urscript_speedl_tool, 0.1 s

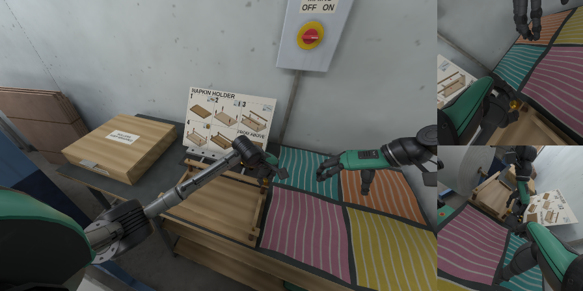R 359 433 323, 0 100 1, -89 0 46, 96, tips 15 -12 123, 21 106 124, 4 106 125, -13 107 122, -28 104 102. L 159 496 399, 2 100 0, -73 2 -68, 31, tips 15 -24 124, 24 -70 125, 7 -70 125, -10 -41 66, -21 -39 59. Base. Head 22 38. Camera 602, -1 65 76, 100 2 0

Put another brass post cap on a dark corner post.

speedl(in_tool([0.000, 0.000, 0.000, 0.00, 0.00, 0.00]), a=5) # right
rq_move(0) # right
set_thumb([0.000, 0.000, 0.000]) # right
set_index([0.000, 0.000, 0.000]) # right
set_middle([0.000, 0.000, 0.000]) # right
set_ring([0.000, 0.000, 0.000]) # right
set_little([0.000, 0.000, 0.000]) # right
speedl(in_tool([-0.011, -0.005, -0.065, 0.00, 0.00, 0.00]), a=5) # left
rq_move(172) # left
set_thumb([0.000, 0.000, 0.000]) # left
set_index([0.000, 0.000, 0.000]) # left
set_middle([0.000, 0.000, 0.000]) # left
set_ring([0.000, 0.000, 0.000]) # left
set_little([0.000, 0.000, 0.000]) # left
set_base([0.000, 0.000, 0.00])
set_head([0.00, 0.00])
